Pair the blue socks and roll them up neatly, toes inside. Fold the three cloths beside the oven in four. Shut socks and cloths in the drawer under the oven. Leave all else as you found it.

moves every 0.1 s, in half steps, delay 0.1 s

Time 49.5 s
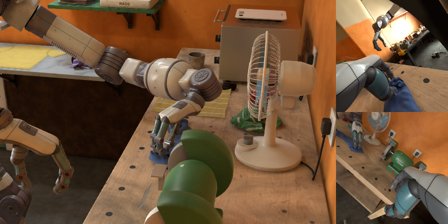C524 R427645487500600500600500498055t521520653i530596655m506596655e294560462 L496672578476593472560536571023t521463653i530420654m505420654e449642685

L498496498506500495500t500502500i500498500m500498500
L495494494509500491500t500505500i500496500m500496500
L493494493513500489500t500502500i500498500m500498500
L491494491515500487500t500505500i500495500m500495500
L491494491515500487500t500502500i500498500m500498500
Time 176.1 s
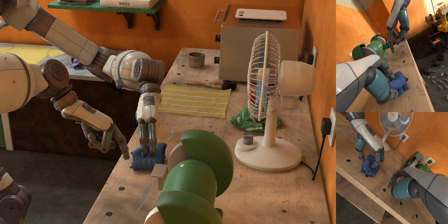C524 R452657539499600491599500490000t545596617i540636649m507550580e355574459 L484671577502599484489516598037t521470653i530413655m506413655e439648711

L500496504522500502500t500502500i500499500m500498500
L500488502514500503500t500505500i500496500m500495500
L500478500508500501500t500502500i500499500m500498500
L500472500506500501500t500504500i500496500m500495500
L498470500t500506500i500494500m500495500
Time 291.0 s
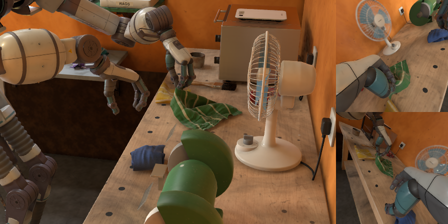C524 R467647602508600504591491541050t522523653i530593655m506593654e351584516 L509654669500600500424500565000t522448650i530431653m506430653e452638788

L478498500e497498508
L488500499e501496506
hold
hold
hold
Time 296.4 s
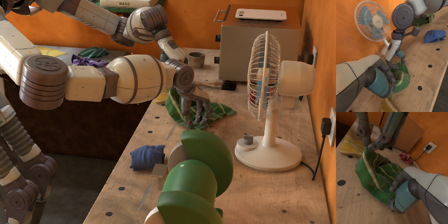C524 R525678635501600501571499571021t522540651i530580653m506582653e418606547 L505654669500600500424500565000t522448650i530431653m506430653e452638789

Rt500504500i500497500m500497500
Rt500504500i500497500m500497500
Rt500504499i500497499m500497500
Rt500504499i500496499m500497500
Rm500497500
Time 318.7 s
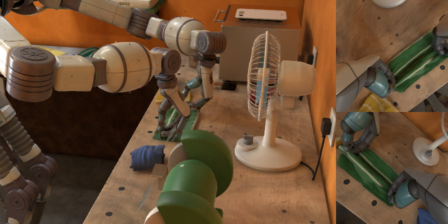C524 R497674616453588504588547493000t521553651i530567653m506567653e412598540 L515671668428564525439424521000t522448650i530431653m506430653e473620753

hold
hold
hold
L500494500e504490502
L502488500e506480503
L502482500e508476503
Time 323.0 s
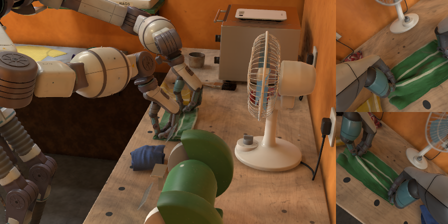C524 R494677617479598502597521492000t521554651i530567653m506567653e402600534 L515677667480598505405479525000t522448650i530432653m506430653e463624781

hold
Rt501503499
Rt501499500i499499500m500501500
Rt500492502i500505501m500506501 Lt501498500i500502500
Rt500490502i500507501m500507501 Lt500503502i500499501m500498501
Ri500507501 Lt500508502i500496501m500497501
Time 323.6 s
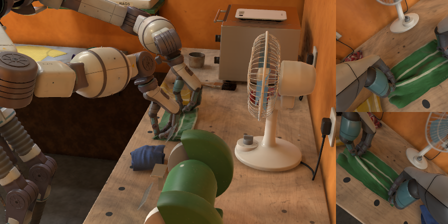C524 R494677617479598501597521492003t521547652i530570654m506571654e402600534 L515677667480598505406479525000t522448651i530432653m506430653e463624781

Ri500506501m500503501 Lt500509502i500495501m500497501
R500500500t500496500i500506501m500504501 L500500500t500509502i500494501m500496501
R500498500i500507501m499505500 L500496500t500506501i500495501m500496501
R502496500t500497500i500507501m499506500 L502492502m500497500
R502492500t500496500i500508500m500506500 L502490502t500504500i500496500m500496500
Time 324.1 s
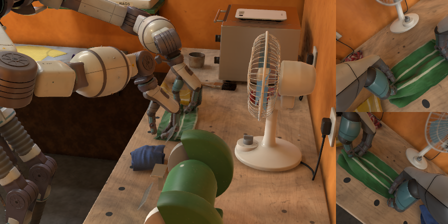C524 R494676617479598502597521492017t521540653i530578655m505578654e402599534 L515676668480598505406479525016t521460653i530424655m506424655e464623781

R504486500i500506500m500503500 L502488502t500502500i500498500m500498500
R504482502t501495500i500502500m500503500 L504484502t500505500i500496500m500496500
R504480502m500502500 L504480502t500502500i500498500m500498500
R504480502t500495500i500501500m500504500 L504478502t500505500i500496500m500495500
R504478502 L504478504t500502500i500498500m500498500e506484503
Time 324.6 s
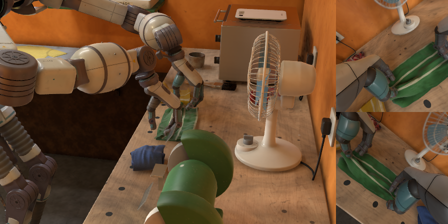C524 R495672617479598501597521492029t521534653i530583655m505583654e402598534 L516671668480598505406479525026t521465653i530419655m506419655e464621782

R504476502t500495500i500504500m500504500 L504476504t500505500i500496500m500496500
R506474499t500497500i500502500m500502500 L504474504t500502500i500498500m500499500
R506472501t500495500i500505500m500505500 L506472503t500505500i500495500m500496500
R504478502 L504478504t500506500i500494500m500494500
L502490502
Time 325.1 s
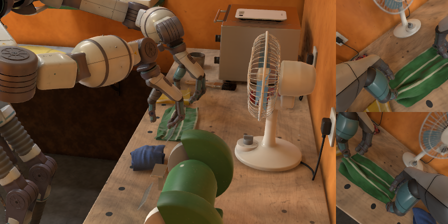C524 R496665618479598502597521492041t521528653i530589655m505589654e403595534 L517664669480598505406479525038t521471653i530413655m506413655e466618782

R502498500
hold
hold
R500498502502496500500t500496500i500503500m500503500 L502496504500498498500
R503496506502490498500t500493500i500506500m500506500e500492498 L503490508500496498500
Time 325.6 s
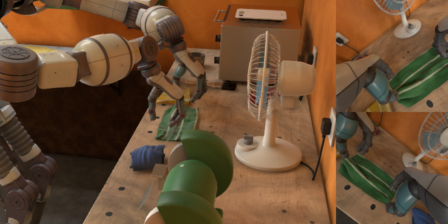C524 R496665618479598502598521493045t521526653i530591655m505591654e403595534 L517664669480598505405479525044t521474653i530410655m506410655e466618782

R503496508502486498500t500490500i500509500m500509500 L505486510500494498500
R503496510502486498500t501489500i500510500m500510500 L507486511502492498500
R505494510502484498500t501489500i500511500m500511500 L509486513502492498500
R507494509502482498500t500489500i500511500m500511500 L509484513500492498500
R507494511502480498500 L511482517500490498500
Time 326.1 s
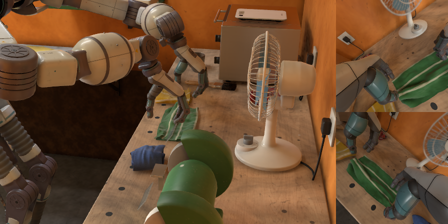C524 R498663620481598500598519508077t521510653i530607655m505607654e403594534 L519660673482598504403481518044t521474653i530410655m506410655e466616784

R505494514502478498500 L514482519500490498500
R507494515504478498500 L516482519500490496500e503484508
R509494515504476498500 L516482519502488496500
R509494515504474496500 L518480521502486498500
R509496517504474496500e504494502 L520482522502486498500
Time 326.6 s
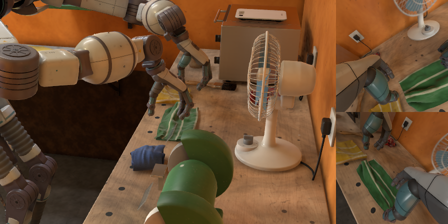C524 R500661624484599498594516530084t521506653i530610655m505611654e404594534 L523655678484599502402484507044t521474653i530410655m506410655e466613786

R509498517504472496500 L522482522500488496500
R510496519504472496500 L524482524500486496500
R510498519504470496500 L526486526502486496500
R512498519504470496500 L528486524502486496500
R512500519504470498500 L528488522502486496500
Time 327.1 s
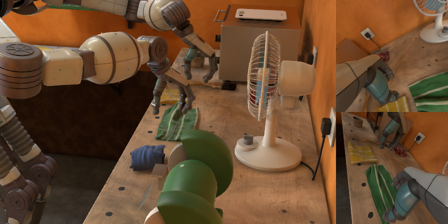C524 R503661630489599497583511555084t521506653i530610655m505611654e407594536 L530650684487599501401487494044t521474653i530410655m506410655e466611788

R512502521504470498500 L530488522502486496500
R512502519504470496500 L532490523502486496500
R510504519504468496500e515504511 L532490521499484494500
R512506519504468496500e517504513 L532492521499484494500
R512506519504470496500 L532494521502486496500
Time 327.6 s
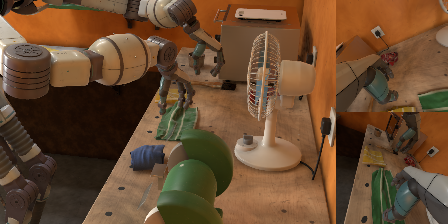C524 R506662635493600497563506577084t521506653i530610655m505611654e412596539 L539648690491600500402492480044t521474653i530410655m506410655e466610788

R509508517504472498500 L534494519502486496500
R509510515504472498500 L533496515502486496500e505490494
R509510515504472496500 L531498515502486496500
R509510515504472496500 L531498515500488496500
R507514513504474498500 L531500513500488496500
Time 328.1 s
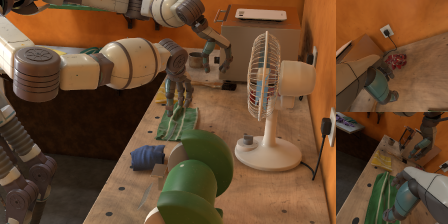C524 R509664640497600499540502592084t521506653i530610655m505611654e416600544 L548647695495600499406495468044t521474653i530410655m506410655e468608786

R507514511504476498500 L531500511502488496500
R505514510502476496500 L529500510502488496500
R504514506502478498500 L525502508500490496500
R502512504502482498500e511506511 L523502508500490496500
R502512504502488498500 L523502508502490496500
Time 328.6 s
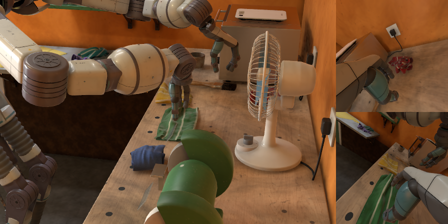C524 R510668642500600501520499598084t521506653i530610655m505611654e420604548 L555647698498600499409498458044t521474653i530410655m506410655e469608783

R502512504500494500500 L523500506502492498500
R502512502 L518502504500494498500
R502510500 L516502503500494498500
R500508500 L512502503500494498500
L508500501
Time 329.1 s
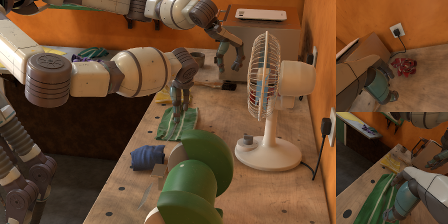C524 R511671642500600501517499598084t521506653i530610655m505611654e420606549 L561647699499600499412499452044t521474653i530410655m506410655e470608779

hold
hold
hold
R500508500
R500516500
R500524500
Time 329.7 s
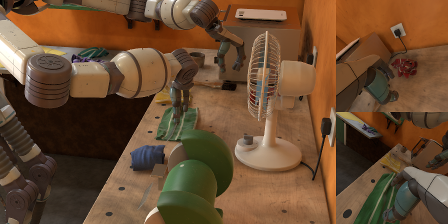C524 R511673642500600501517499598084t521506653i530610655m505611654e420607550 L561647699500600499413500451044t521474653i530410655m506410655e470608779

R500524500
R500522500
R500516500
R500510500
hold
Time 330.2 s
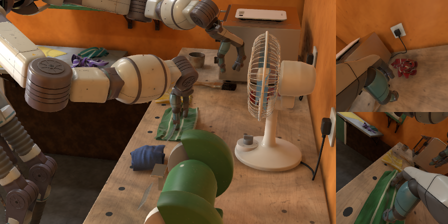C524 R511678642500600501517499599084t521506653i530610655m505611654e420609550 L561647699500600499413500451044t521474653i530410655m506410655e470608779

hold
R500504500m501500500 L500500500
R500506500t500502500i500499500m501498500
R500506500t500504500m500499500
Rt500507500i500498500m500498500
Rt501511500i500495500m500497500
Rt501510500
Rt501509500i500495500m500496500
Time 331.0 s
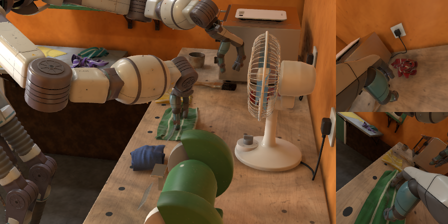C524 R511678642500600501517499598074t521513653i530606655m506608654e420609551 L561647699500600499413500451044t521474653i530410655m506410655e470608779

Rt500508500i500496500m500495500
Rt500507500i500496500m500495500
Rt500507500i500496500m500495500
Rt501506500i500496500m500495500
Rt501506500i500496500m500495500
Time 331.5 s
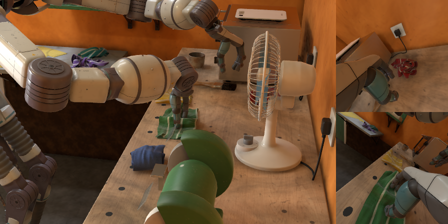C524 R511678642500600501517499598060t521521653i530600655m506602654e420609551 L561647699500600499413500451044t521474653i530410655m506410655e470608779

Rt501506500i500496500m500496500
Rt501506499i500496499m500496500
Rt500506499i500496499m500496500
Rt500506500i500496500m500496500
Ri500497500
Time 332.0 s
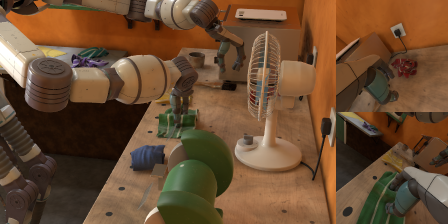C524 R511678642500600501517499599047t521528652i530594654m506596654e420609551 L561647699500600499413500451044t521474653i530410655m506410655e470608779

Rt500504500i500497500m500496500
Rt500505499i500496500m500496500
Rt501505499m500496500
Rt501505500i500497500m500497500
Ri500497500m500497500
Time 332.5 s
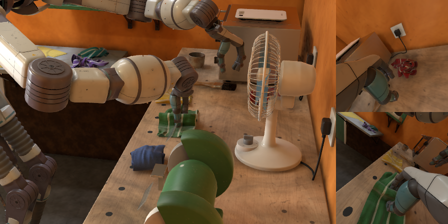C524 R511678642500600501517499599036t522533652i530589654m506590654e420609551 L561647699500600499413500451044t521474653i530410655m506410655e470608779

Rt500502500
Rt500501500m500498500
hold
Rt500499500
hold
Rt500500501
R500504500t500502500i500499500m500499500
Rt500505499i500497499m500498500
R500504500t500505499i500496499m500497500
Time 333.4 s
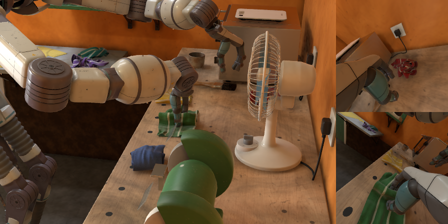C524 R511678642500600501517499598031t522535652i530585654m506587654e420609551 L561647699500600499413500451044t521474653i530410655m506410655e470608779

hold
Rt500503500
Ri500499500m500499500
Rt500502500i500499500m500498500
R500502500i500498500
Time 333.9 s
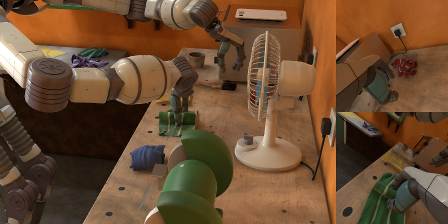C524 R511678642500600501517499598023t522539652i530582653m506584653e420609551 L561647699500600499413500451044t521474653i530410655m506410655e470608779

Rt500502499m500498500
Rt500502499i500498500
Rt500502500
Rm500499500
Ri500499500
Rt500502500m500498500
Ri500499500
Ri500498500
Rt500502500m500499500
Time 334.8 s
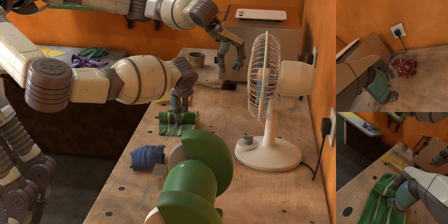C524 R511678642500600501517499598015t522544652i530578653m506580653e420609551 L561647699500600499413500451044t521474653i530410655m506410655e470608779

Rm500499500
Ri500499500m500498500
Rt500502499i500498500
hold
Rm500499500
Rt500501500
R500500500
R500492500
R500482500t500501500i500499500m500499500e502484496
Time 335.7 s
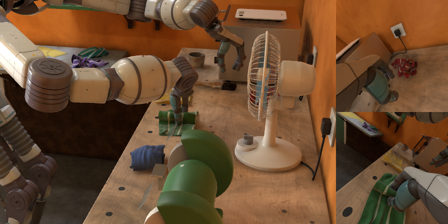C524 R511678643500600501517499598011t522546651i530576653m506578653e420609550 L561647699500600499413500451044t521474653i530410655m506410655e470608779

R500474500498500500500
R500470498
R502466498498500500500t500501500i500499500m500499500
R502464498498500500500
R502460496496500500500
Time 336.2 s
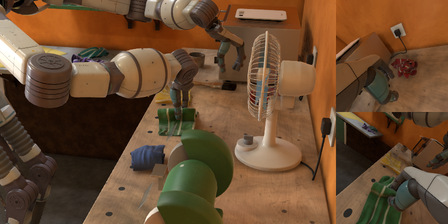C524 R511670642500600500517500598008t522547651i529575653m506577653e421604549 L561647699500600499413500451044t521474653i530410655m506410655e470608779

R503458494t500501500i500499500m500499500
R505456490498502502500
R505458488498502502500e503472494
R507458485496500500500t500501500i500499500m500499500 Le502494502
R505460484t499496502i500501501m500499501
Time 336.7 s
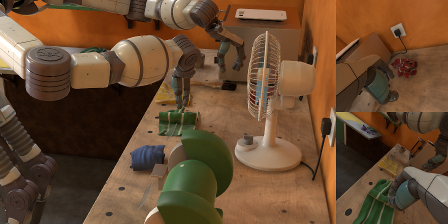C524 R512658640499600497518503598006t522548651i529574653m506576653e422598548 L561648699500600499413499451044t521474653i530410655m506410655e470608780

R506460481498500500500t499498502i500499501m500498501
R506466479i500498501m500497501
R508468479498502500500t500503500i500496500m500496500
R508476481496502500500t500504500i500495500m500495500
Ri500495500m499495500
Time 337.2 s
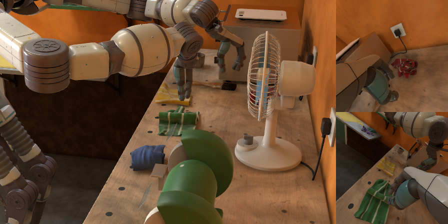C524 R514649634499600495519505598004t522547653i529571655m506572654e421593547 L561647699500600499413500451044t521474653i530410655m506410655e470608780

R502498498t500503500i500495500m499495500
Rt500501500i500497500m500498500
R498502504t500495500i500504500m500503500
R497506508t500498500i500502500m500501500
R495510512502500500500t500497500i500503500m500503500
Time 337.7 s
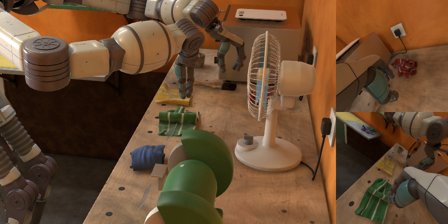C524 R514648634499600494519506598001t522547653i529569655m506569654e422593547 L561647699500600499413500451044t521474653i530410655m506410655e470608780

R493514515t500498500i500502500
R493520517502502500500t500496500i500504500m500504500
R493524517
R493528515t500497500m500503500
R495530512502500500500i500502500
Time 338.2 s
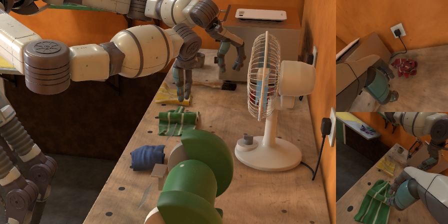C524 R512653638499600496520505598009t521543653i529573655m506573654e421597548 L561647699500600499413500451044t521474653i530410655m506410655e470608780

R495534510504502500500t500497500i500503500m500503500
R495538508e496516500
R495538506t500497500i500503500m500503500e496512500
R497538506502500500500e494516501
R498536504504502500500t500497500i500503500m500503500
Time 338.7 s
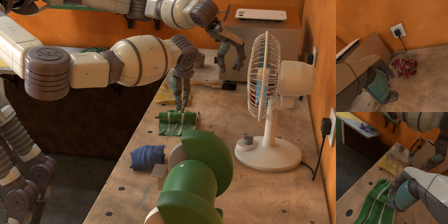C524 R511663641499600497521503598017t521539653i530577655m506577654e421601548 L561647699500600499413500451044t521474653i530410655m506410655e470607780

R498536502
R498534502502502498500t500497500i500503500m500503500
R498534502
R500530500502500500500t500497500i500503500m500503500
R500526500502500500500t500494500i500505500m500505500
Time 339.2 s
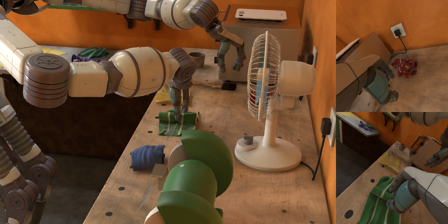C524 R510672641500600499522501598024t521536653i530581655m506581654e419607549 L561647699500600499413500451044t521474653i530410655m506410655e470608780

R500522500t500491500i500508500m500508500
R500516500t500491500i500509500m500509500
R500512500502500500500
hold
hold
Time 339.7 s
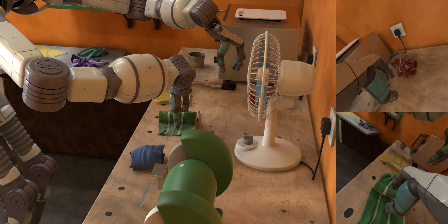C524 R511677641500600501522499598045t521525653i530591655m505591654e419609549 L561647699500600499413500451044t521474653i530410655m506410655e470608780

hold
Rt501501500i500499500
Rt501502500
Rt501506499i500496499m500498499
Rt501510499i500493499m500497500
Rt501511498i500493498m500496499
Rt500509498i500494499m500496499
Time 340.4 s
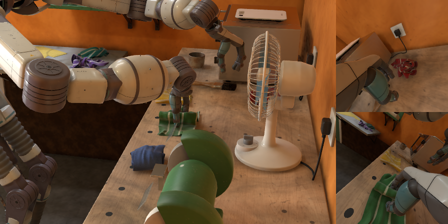C524 R511677641500600501522499598029t522536652i530584653m506588654e419609549 L561647699500600499413500451044t521474653i530410655m506410655e470608780

Rt500506499i500496500m500496500
Ri500497500
Rt499492502i500504501m500501501
Rt499492502i500503501m500499500
Rt500498501i500501501m500499500
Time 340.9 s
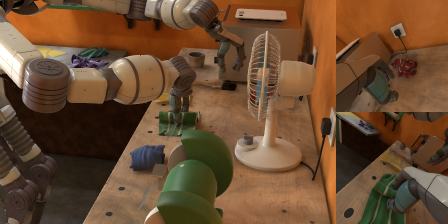C524 R511677641500600501522499598030t521533653i530584654m506585654e419609549 L561647699500600499413500451044t521474653i530410655m506410655e470608780

Rt500500501i500500501
Rt500501500i500497500m500497500
Rt500502500i500498500m500499500
Rt500507499i500495499m500498500
Rt501511497i500494498m500497499
Ri500494498
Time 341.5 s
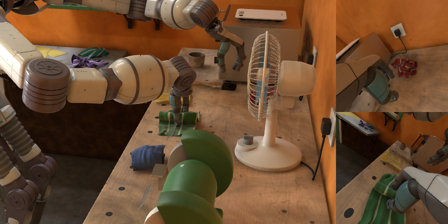C524 R511677641500600501522499598019t522541652i530578654m506582654e419609549 L561647699500600499413500451044t521474653i530410655m506410655e470608780

Rt500506498i500496499m500497499
Rt499492503i500504502m500501501
Rt499490503i500506502m500502501
Rt500497501i500501500m500500501
Rt501507499i500495499m500497500
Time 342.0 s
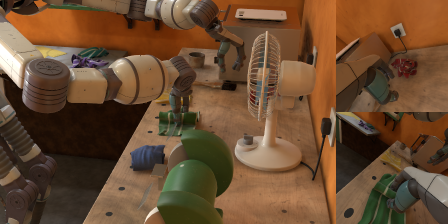C524 R511677641500600501522499598022t521538653i530579654m506581654e419609549 L561647699500600499413500451044t521474653i530410655m506410655e470608780

Rt500500501i500499500m500499500
Rt499499501i500499501m500497500
Rt500499500i500501500m500499500
Rt500507498i500497499m500498499
Rt499500500i500499500m500498500
Rt500501500m500500501
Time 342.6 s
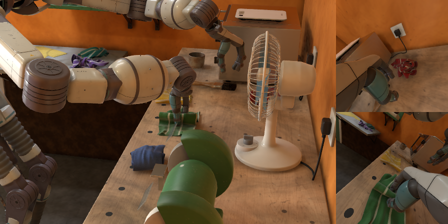C524 R511677641500600501522499598013t522543652i529576654m506578654e419609549 L561647699500600499413500451044t521474653i530410655m506410655e470608780

Rt501504499i500498500m500499500
Rt501509498i500494499m500497499
Rt501507498i500495499
Rt500505499i500496499
Rt500504499i500497499m500498500
